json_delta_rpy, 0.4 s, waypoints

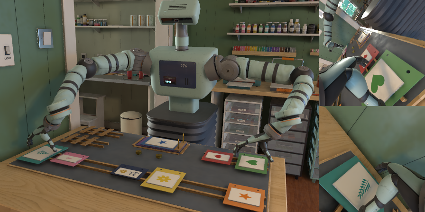R 618 -380 820, -9 -4 -100, 2 -100 3, 81, tips 13 -25 95, 18 103 95, 3 105 96. L 349 398 816, 8 -2 -100, -2 100 -3, 81, tips 13 25 94, 18 -104 95, 3 -105 96. Base. Camera 1405 454 1267, -89 -38 -24, -39 92 2

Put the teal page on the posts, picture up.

{"right": {"position": {"x": -0.1, "y": -1.2, "z": -3.1}, "rotation": {"roll": 0.4, "pitch": 0.0, "yaw": -0.5}, "thumb": {"thumb_x": 0.1, "thumb_y": 0.1, "thumb_z": 0.4}, "index": {"index_x": -0.1, "index_y": 0.1, "index_z": -0.1}, "middle": {"middle_x": 0.0, "middle_y": 0.0, "middle_z": -0.1}}, "left": {"position": {"x": -0.6, "y": 0.1, "z": 0.9}, "rotation": {"roll": -0.2, "pitch": -0.4, "yaw": -0.5}, "thumb": {"thumb_x": -0.2, "thumb_y": 0.1, "thumb_z": -0.1}, "middle": {"middle_x": 0.0, "middle_y": -0.2, "middle_z": -0.1}}, "base": {"forward": 0.0, "left": -0.2, "turn_left": 0.0}}
